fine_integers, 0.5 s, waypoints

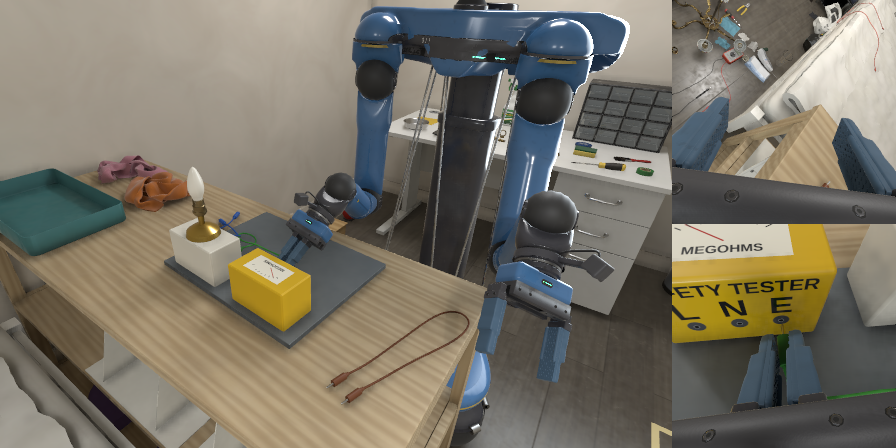R 542 -163 64, 78 -15 -61, -5 -98 17, 12. L 634 346 174, 78 13 -62, 47 -77 44, 94. Base. Camera 1088 355 590, -72 -49 -49, -58 82 2
54249,-16318,6361,26680,471,12899,1161,63418,34640,17352,24835,9793,12679,9400,0,0,0

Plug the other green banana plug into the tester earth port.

55412,-16230,6361,26677,480,12883,0,63502,34643,17425,24835,9793,12678,9400,10,-1,0
